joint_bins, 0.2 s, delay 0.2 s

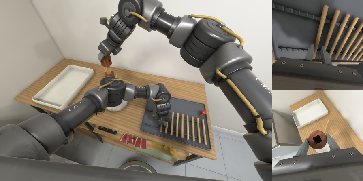R joints 98 -11 -77 59 -64 -4 97, 606 213 419, 29 58 -77, 90 -44 0, 57. L joints 68 -15 -101 63 -65 -12 154, 431 -142 41, -4 -19 -98, -19 -96 19, 24. Torso joints 856. Base. Camera 126 7 727, 64 6 -77, 9 -100 0

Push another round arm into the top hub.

128 128 128 128 128 128 128 109 127 127 128 127 129 128 127 55 128 128 128 128
